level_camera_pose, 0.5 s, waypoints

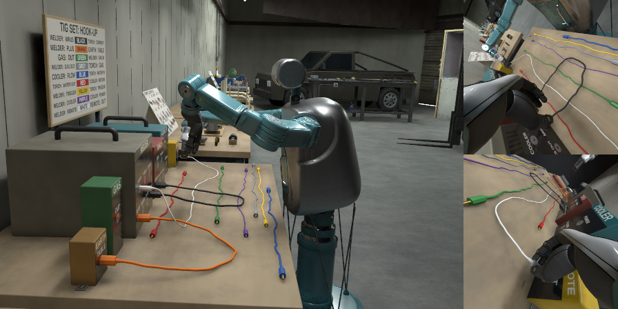R -216 471 2159, -13 99 1, -7 0 -100, 8, tips 15 33 124, 24 56 126, 6 57 125. L -129 303 1476, -19 97 -18, -13 -21 -97, 28, tips 15 -25 125, 24 -68 125, 6 -68 125. Base. Camera 1324, 1 21 98, 100 -3 0
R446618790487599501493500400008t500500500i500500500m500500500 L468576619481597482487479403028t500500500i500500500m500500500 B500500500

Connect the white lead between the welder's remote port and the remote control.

R445618790486599500492499400000t501518494i498489496m499493497 Lm500499500
